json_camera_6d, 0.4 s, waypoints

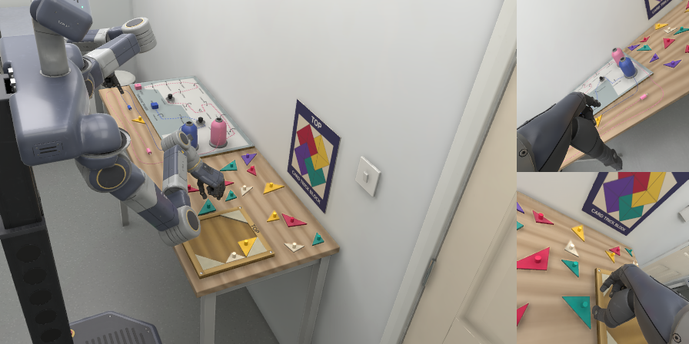R -155 81 1638, -7 82 57, 100 6 3, 17, tips 15 24 124, 15 69 125, 6 43 74, -10 40 66, -21 39 59. L -570 -295 1839, -8 81 58, -89 20 -40, 72, tips 15 12 123, 15 -106 124, 6 -44 74, -10 -40 66, -22 -39 60. Base. Camera 1094, 8 -81 -58
{"right": {"position": [-0.155, 0.081, 1.638], "rotation": [0.010, -0.575, 0.818, 0.998, 0.062, 0.032], "gripper": 0.017, "thumb": [0.015, 0.024, 0.124], "index": [0.015, 0.069, 0.125], "middle": [0.006, 0.043, 0.074], "ring": [-0.010, 0.040, 0.066], "little": [-0.021, 0.039, 0.059]}, "left": {"position": [-0.570, -0.295, 1.839], "rotation": [0.445, 0.550, -0.707, -0.892, 0.203, -0.404], "gripper": 0.072, "thumb": [0.015, 0.012, 0.123], "index": [0.015, -0.106, 0.124], "middle": [0.006, -0.044, 0.074], "ring": [-0.010, -0.040, 0.066], "little": [-0.022, -0.039, 0.060]}, "base": [0.000, 0.000, 0.000]}

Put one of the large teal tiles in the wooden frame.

{"right": {"position": [-0.166, 0.086, 1.655], "rotation": [0.011, -0.579, 0.815, 0.997, 0.065, 0.033], "gripper": 0.017, "thumb": [0.016, 0.024, 0.124], "index": [0.015, 0.068, 0.125], "middle": [0.006, 0.044, 0.074], "ring": [-0.010, 0.041, 0.065], "little": [-0.021, 0.039, 0.059]}, "left": {"position": [-0.568, -0.295, 1.838], "rotation": [0.445, 0.551, -0.707, -0.892, 0.204, -0.403], "gripper": 0.071, "thumb": [0.015, 0.012, 0.123], "index": [0.015, -0.106, 0.124], "middle": [0.006, -0.043, 0.075], "ring": [-0.010, -0.040, 0.066], "little": [-0.021, -0.039, 0.060]}, "base": [0.000, -0.001, 0.000]}
